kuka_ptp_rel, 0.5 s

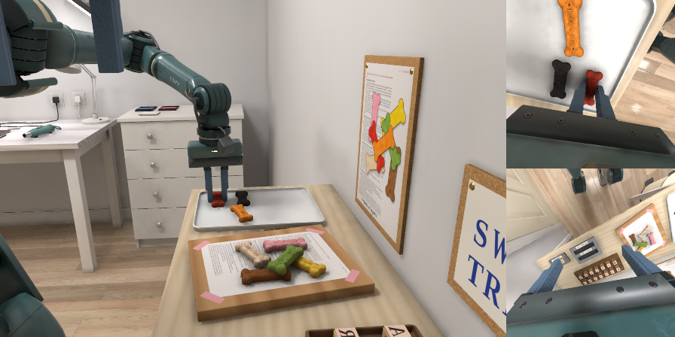R joints 125 33 -99 102 -59 94 -112, 402 -110 316, 0 0 -100, 0 100 0, 110. L joints 72 82 -93 117 -102 73 -33, 350 378 18, 0 0 -100, -94 -34 0, 19. Torso joints 415. Base. Camera 599 -361 322, -21 93 -30, 98 22 -2

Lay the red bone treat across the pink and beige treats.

L: PTP_REL {A1 3.49, A2 -1.55, A3 3.62, A4 1.52, A5 3.34, A6 6.42, A7 -1.02}
L: GRIP(14.4)
